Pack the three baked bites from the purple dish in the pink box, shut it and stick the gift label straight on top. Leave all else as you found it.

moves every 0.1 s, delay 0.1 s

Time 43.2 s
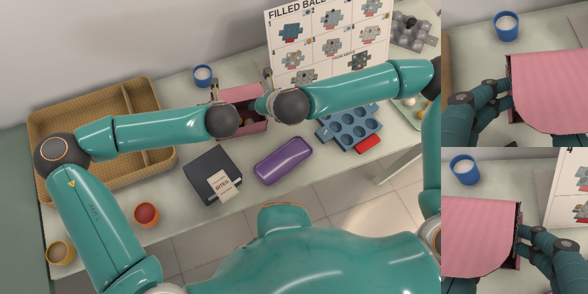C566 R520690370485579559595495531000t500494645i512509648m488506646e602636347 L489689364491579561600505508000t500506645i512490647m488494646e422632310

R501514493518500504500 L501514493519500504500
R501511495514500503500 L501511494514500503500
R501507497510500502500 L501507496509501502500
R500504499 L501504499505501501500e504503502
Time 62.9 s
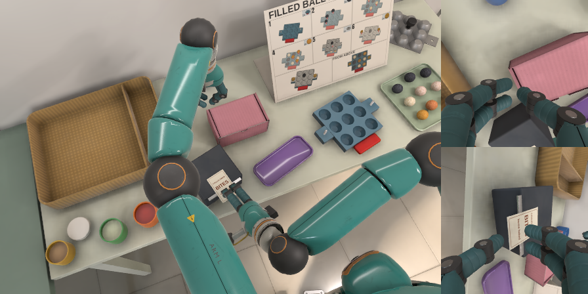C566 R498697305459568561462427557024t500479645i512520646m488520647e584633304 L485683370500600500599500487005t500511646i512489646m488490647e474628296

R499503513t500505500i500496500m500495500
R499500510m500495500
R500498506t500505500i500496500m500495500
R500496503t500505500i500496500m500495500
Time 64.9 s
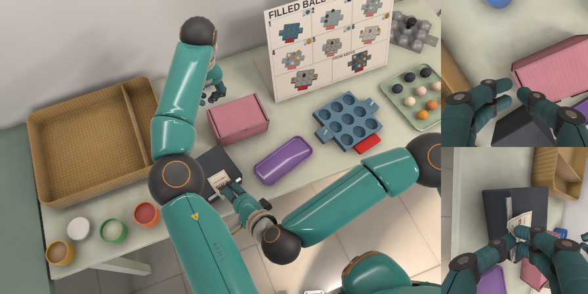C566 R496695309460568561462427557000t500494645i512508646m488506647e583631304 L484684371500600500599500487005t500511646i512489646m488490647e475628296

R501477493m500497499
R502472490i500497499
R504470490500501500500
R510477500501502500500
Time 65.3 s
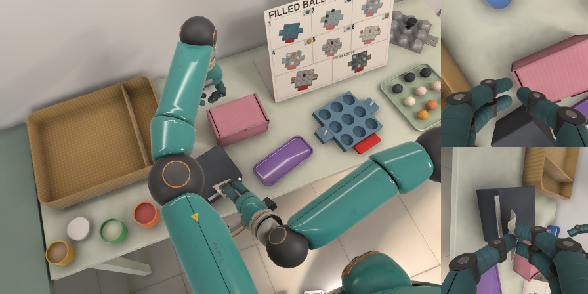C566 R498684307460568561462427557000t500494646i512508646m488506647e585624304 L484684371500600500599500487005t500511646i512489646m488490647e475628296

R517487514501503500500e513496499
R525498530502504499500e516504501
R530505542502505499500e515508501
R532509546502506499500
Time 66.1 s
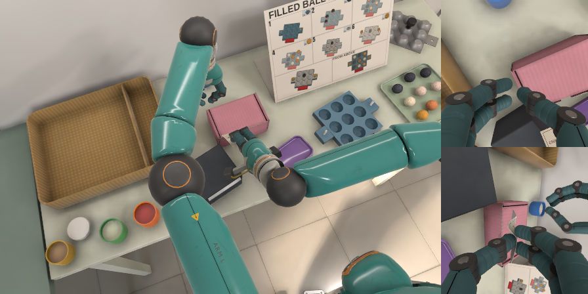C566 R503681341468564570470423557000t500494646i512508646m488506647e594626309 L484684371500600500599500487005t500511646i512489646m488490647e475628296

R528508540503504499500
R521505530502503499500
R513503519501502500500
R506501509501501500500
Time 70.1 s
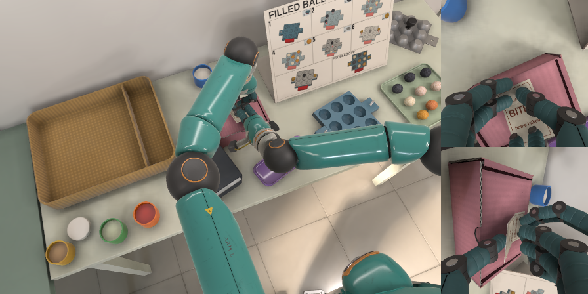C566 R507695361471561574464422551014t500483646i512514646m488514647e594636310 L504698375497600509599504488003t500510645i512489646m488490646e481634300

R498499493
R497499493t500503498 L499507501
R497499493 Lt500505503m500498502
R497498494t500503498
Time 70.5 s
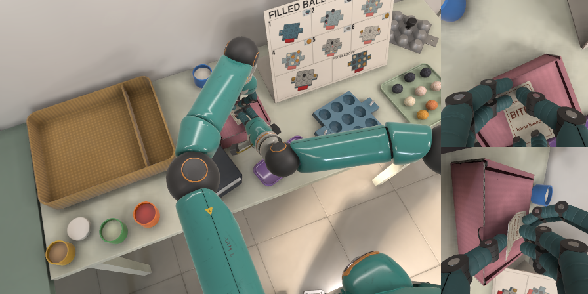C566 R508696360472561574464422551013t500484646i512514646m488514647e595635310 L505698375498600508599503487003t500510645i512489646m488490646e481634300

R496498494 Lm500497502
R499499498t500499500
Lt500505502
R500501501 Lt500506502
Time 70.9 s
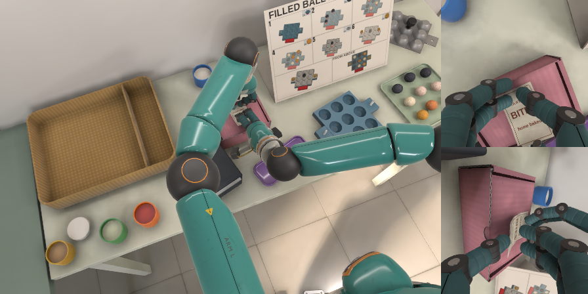C566 R508695357471561574464422551010t500486645i512514646m488514647e595634310 L504698375498600509599504487003t500510645i512489646m488491647e481634300

Rt500499501 Lm500496501
hold
hold
Lt500506503
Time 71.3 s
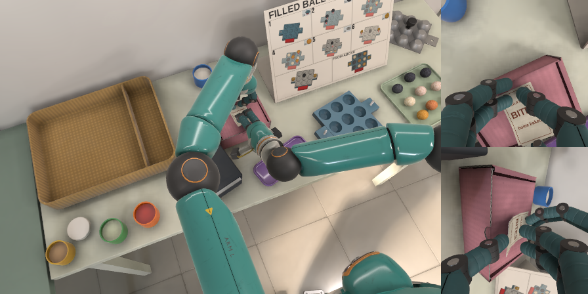C566 R508695357471561574464422551012t500485645i512514646m488514647e595634310 L504698375497600509599504487004t500511645i512489646m488490646e481634300

R500500502 Lm500495502
Lt500507503
R500500502
hold
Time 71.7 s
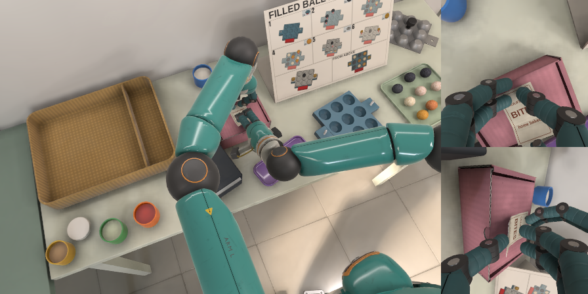C566 R508695357471561574464422551012t500485646i512514646m488514647e595634310 L504698375498600509599504488004t500511645i512489646m488490647e481634300

hold
Lt500507503
hold
R500501500 Lt500508503
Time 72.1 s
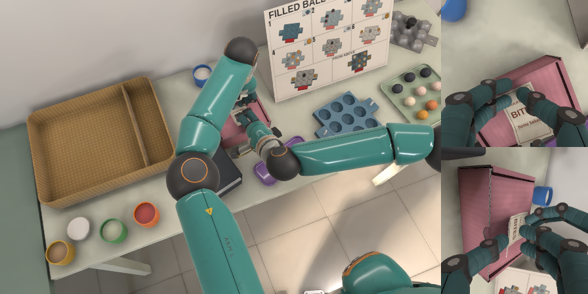C566 R508695357471561574464422551012t500485646i512514646m488514647e595634310 L504698375497600509599504488004t500511645i512489646m488490647e481634300

R500501498
R500500497
R500500497
R499500497
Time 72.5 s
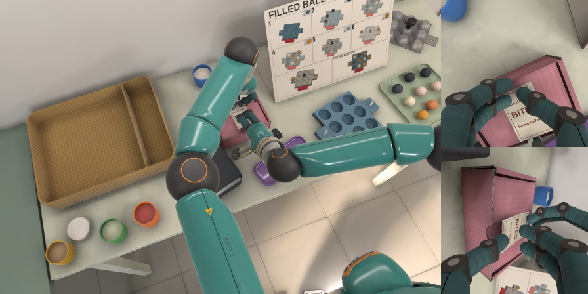C566 R508695356471561574464422551012t500485646i512514646m488514647e595634311 L504697375497600509599504488005t500511645i512489646m488489647e481634299

R499501497
hold
R501500500
hold
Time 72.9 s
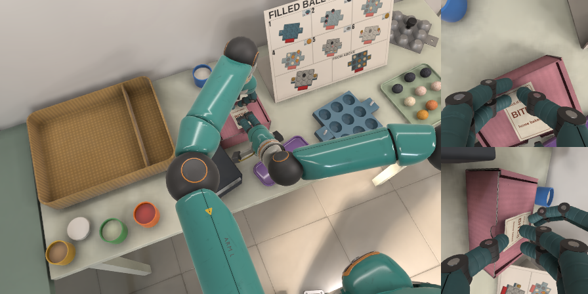C566 R509695355471561574464422551012t500485646i512514646m488514647e596634311 L504697375497600509599504488005t500511645i512489646m488489647e481634299

Lt500508502
R500501501
hold
Lt500508503
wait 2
R500502500
Lt500507503
R500501501
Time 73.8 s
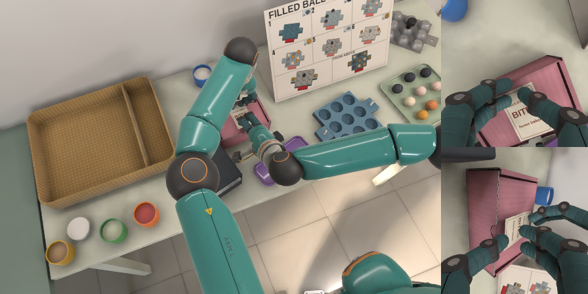C566 R509695354471561574464422551012t500485646i512514646m488514647e596634311 L504698375497600509599504488005t500512645i512489646m488490646e481634299

hold
R500500501
R500499497
R500497493t500496500i500505500m500504500 L500506500
R505493489498501501500t500488500i500513500m500513500e511495499 L500502500t500506503
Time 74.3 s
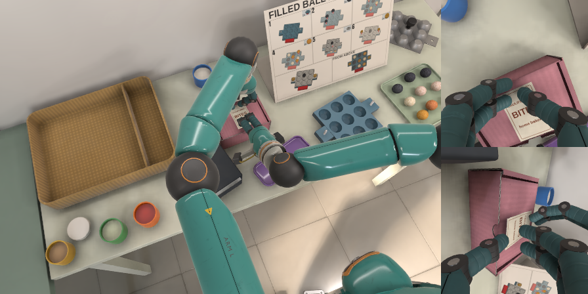C566 R509695353471561574464422551012t500484646i512514646m488514647e596633311 L504698375497600509599504488005t500512645i512489646m488490646e481634299

R512489485496502502500t500482500i500519500m500518500 L500497499
R523486484494503503500m500515500 L500494495
R532484485492504504500 L499492490m500501499
R535484485490504505500 L497498485t500496499m500503499
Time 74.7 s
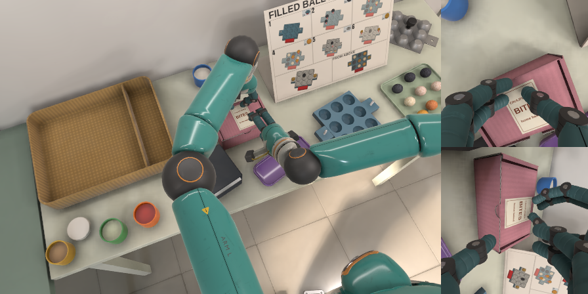C566 R519690351474567570465426558046t500468646i512531646m488531647e604629314 L505695374497600509599504488013t500517648i512489646m488486648e479633299

R535484485490504506500 L497505483t500495498m500503499
R535485485490505506500 L498511489t500495498
R535486486491505505500 L499512497
R528488489492503503500 L500510500
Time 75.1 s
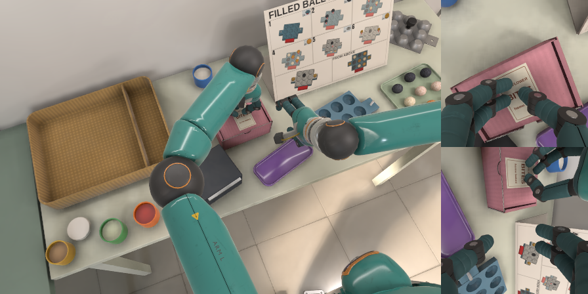C566 R536682353478578559470437572050t500466646i512533646m488533647e620622316 L506697368497600509599504488006t500513646i512489646m488489647e474632297

R519492492494502502500 L500507500499500500500
R509497497 L500506500m500501500
R503501500 L500503500
L499497498
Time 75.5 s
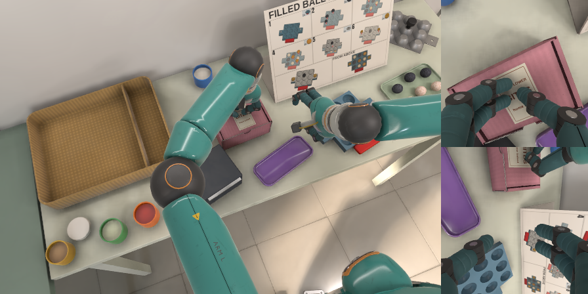C566 R544679354480582554471442577050t500466646i512533646m488533647e629619316 L507698368497600509599504488005t500511645i512489646m488489647e474633297

L499492495
L498493489
L497499484
L498507487
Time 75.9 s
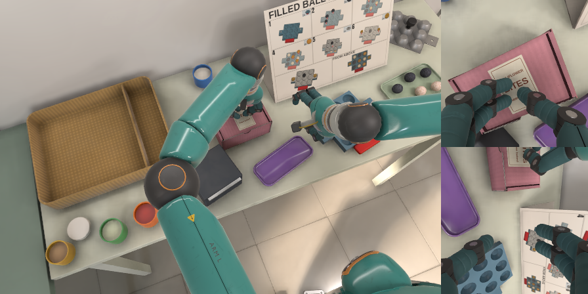C566 R544679354480582554471442577050t500466646i512533646m488533647e629619316 L508695365497600508599504488005t500512646i512489646m488490647e472631296

L499511494
L500511498
L500508500
L500508500
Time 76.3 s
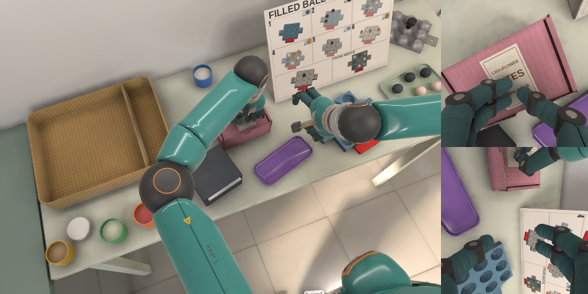C566 R544679354480582554471442577050t500466646i512533646m488533647e629619316 L509698363497600509599504488005t500511645i512489646m488489647e470632294

hold
hold
hold
L499504500
L500500500500499500500m500501500
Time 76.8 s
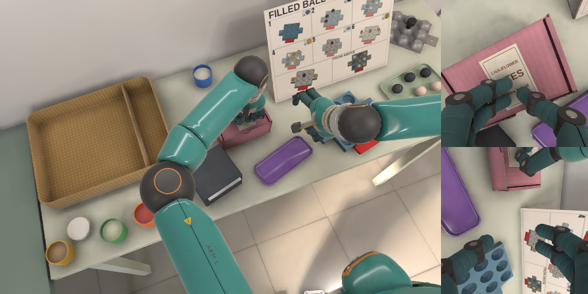C566 R544680354481582554471442577050t500466646i512533646m488533647e629620316 L509698363497600509599504488005t500511645i512489646m488489647e470632294

L500494496499496500500
L499488491499493499500
L497488481498485499500
L496493473496477500500e490490498
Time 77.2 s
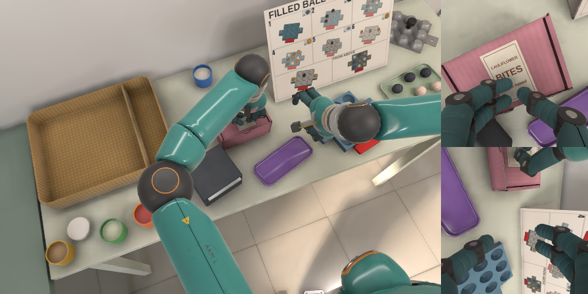C566 R544679354481582554471442577050t500466646i512533646m488533647e629619316 L510695361498600508600503493005t500512646i512489646m488490647e469631294

L496501470495475500500e491493498
L495508472495476500500
L496517481496483500500
L498523492498491500500
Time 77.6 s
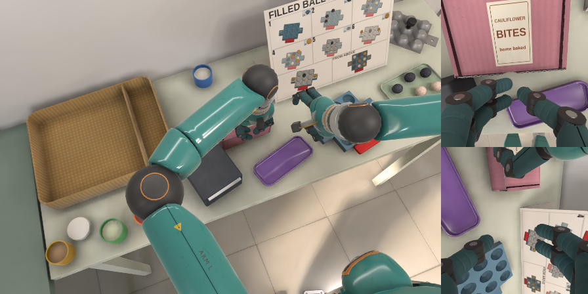C566 R544679354480582554471442577050t500466646i512533646m488533647e629619315 L514695349499600502596500528005t500512646i512489646m488490647e466628291

L500521501499496500500
L501516507
L502508512
L502503515
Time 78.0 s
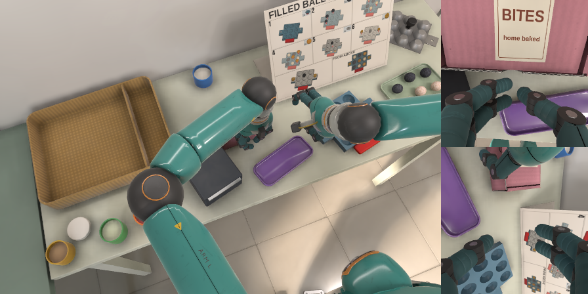C566 R544679354481582554471442577050t500466646i512533646m488533647e629619316 L514703348500600500593500537005t500512646i512489646m488490647e466632292

L502501517
L503501518
L503500518
L502500516
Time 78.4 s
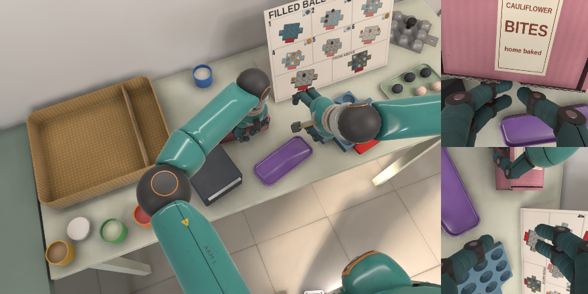C566 R544679354481582554471442577050t500466646i512533646m488533647e629619315 L511704355500600500593500537005t500512646i512489646m488490647e469634294

L502500511
L501500507
L501500504
hold
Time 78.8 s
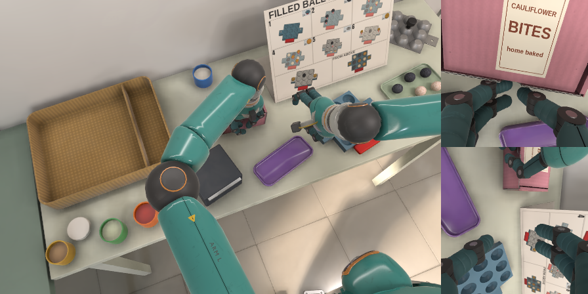C566 R544679354481582554471442577050t500466646i512533646m488533647e629619316 L509704360500600500593500537005t500512646i512489646m488490647e472635296

hold
hold
L499500497
L499498494t500504500i500496500m500496500
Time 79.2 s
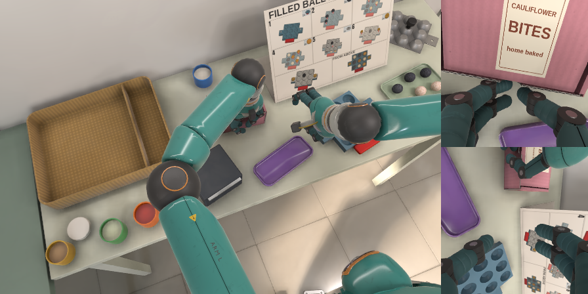C566 R544679354481582554471442577050t500466646i512533646m488533647e629619316 L509704360500600500593500537005t500512646i512489646m488490647e472635296

L498493492500501500500t500512500i500488500m500487500
L498487491t500520500i500480500m500479500
L497479494500501500500t500523500i500476500m500476500
L495472499500503500500
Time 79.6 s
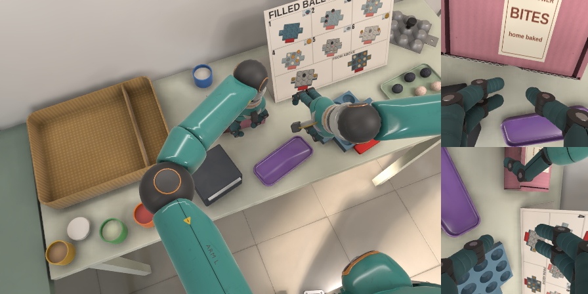C566 R544680354480582554471442577050t500466646i512533646m488533647e629619316 L510700357500600500593500536033t500526646i512476647m488476647e470633294

L490470508500507500500
L485472517500512500500
L480475525500516501500
L475478530499519501500
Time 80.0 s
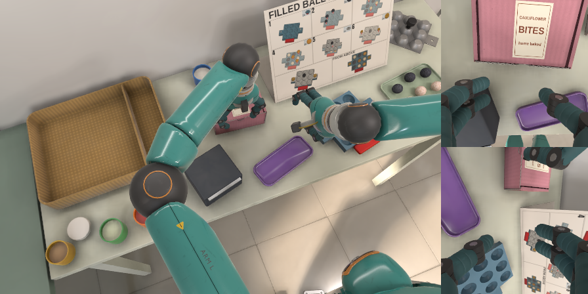C566 R544679354480582554471442577050t500466646i512533646m488533647e629619315 L503687359500600501598500522059t500538646i512462646m488463647e468627292

L475480530499520500500
L478482528500518500500
L484487521501513500500
L490492512501508501500
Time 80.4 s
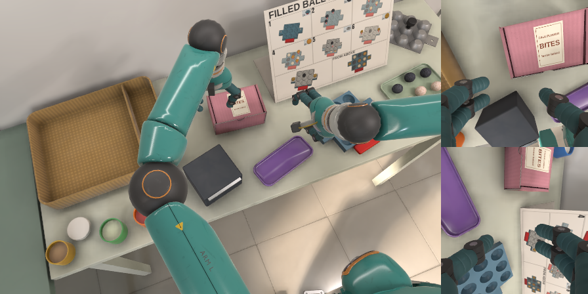C566 R544680354481582554471442577050t500466646i512533646m488533647e629619316 L488678365501600500600499495059t500539646i512462646m488462647e468625292

L495496506500504501500
hold
hold
hold
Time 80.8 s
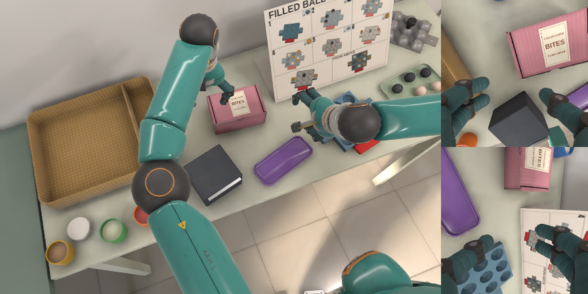C566 R544680354481582554471442577050t500466646i512533646m488533647e629619316 L486677366500600500599500490059t500539646i512462646m488462647e469624293

hold
hold
hold
hold
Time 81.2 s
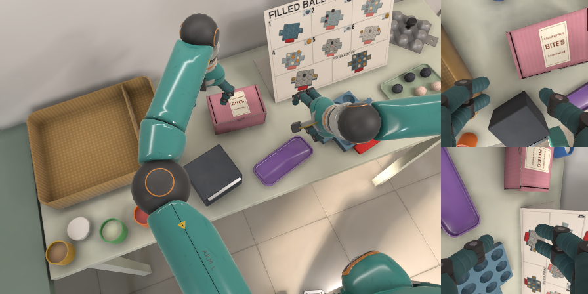C566 R544680354481582554471442577050t500466646i512533646m488533647e629619316 L486677366500600500599500490059t500539646i512462646m488462647e469624293

hold
hold
hold
hold
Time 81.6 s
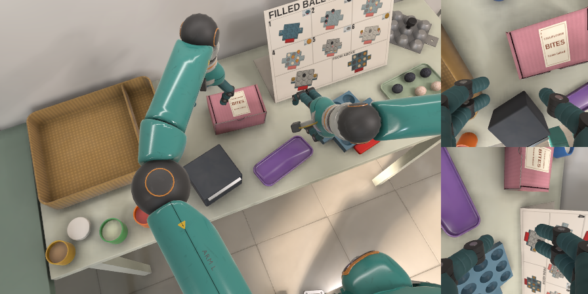C566 R544680354481582554471442577050t500466646i512533646m488533647e629619316 L486677366500600500599500490059t500539646i512462646m488462647e469624293

done
